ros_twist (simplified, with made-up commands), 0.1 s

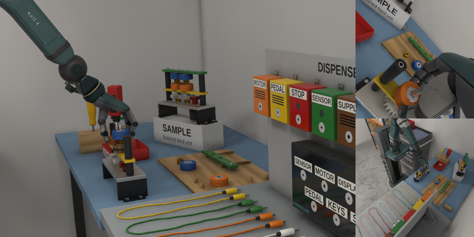R 501 35 957, 0 0 -100, 100 5 0, 42, tips 15 18 124, 21 76 125, 4 75 125. Base. Camera 59 -1483 1320, 38 90 -20, 92 -40 -6

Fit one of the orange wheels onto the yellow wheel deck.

twist: {linear: {x: -0.003, y: 0.000, z: -0.028}, angular: {x: 0.00, y: 0.00, z: 0.00}}
gripper: {position: 0.027}
thumb: {thumb_x: -0.005, thumb_y: -0.060, thumb_z: 0.015}
index: {index_x: 0.002, index_y: 0.044, index_z: 0.010}
middle: {middle_x: -0.006, middle_y: 0.017, middle_z: 0.004}
cmd_vel: {linear: {x: 0.000, y: 0.000}, angular: {z: 0.00}}
